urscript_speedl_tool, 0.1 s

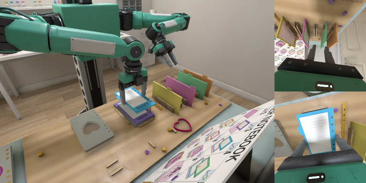R -16 364 513, 1 100 0, 80 -1 60, 96. L 189 303 732, 48 67 -57, 81 -8 59, 28. Base. Camera 449, 0 55 84, 100 0 0

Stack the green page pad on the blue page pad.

speedl(in_tool([0.000, 0.000, 0.000, 0.00, 0.00, 0.00]), a=5) # right
rq_move(55) # right
speedl(in_tool([0.022, 0.088, 0.017, 0.07, 0.09, -0.23]), a=5) # left
rq_move(189) # left
set_base([0.000, 0.000, 0.00])
